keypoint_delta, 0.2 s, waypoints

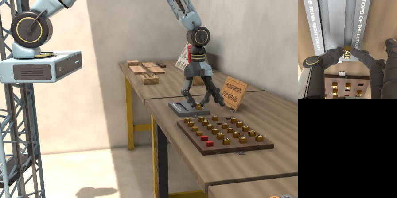R 196 371 1467, 0 100 0, 98 1 19, 15, tips 0 -20 175, 30 98 176, 0 18 178, -30 98 176. Camera 402, -1 23 97, 100 3 0

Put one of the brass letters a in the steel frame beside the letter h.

R500504498514500502486500497t500506498i500500500m500490497r500500500
